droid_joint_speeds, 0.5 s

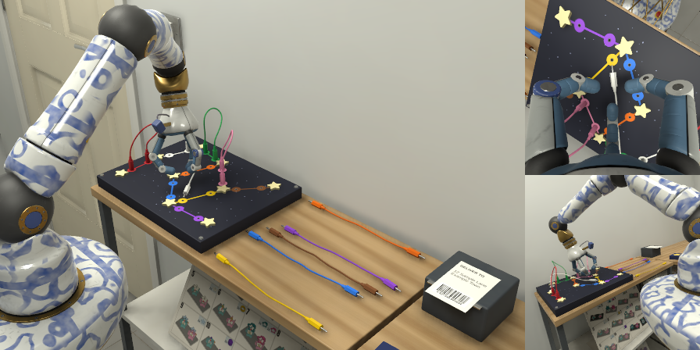R joints -2 46 35 87 -35 78 -40, 489 145 75, -18 -33 -93, -1 94 -33, 39, tips 0 -28 132, 24 14 132, -24 14 132. Torso joints 543. Base. Camera -247 -901 788, 59 64 -50, 72 -69 -2

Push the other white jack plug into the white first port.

[-0.34, 0.31, -0.32, -0.50, 0.09, 0.43, 0.78, 0.73, 0.000, 0.000, 0.000, 0.000, 0.000, 0.000, 0.000, 0.000, 0.000, 0.000, 0.000, 0.000, 0.000]
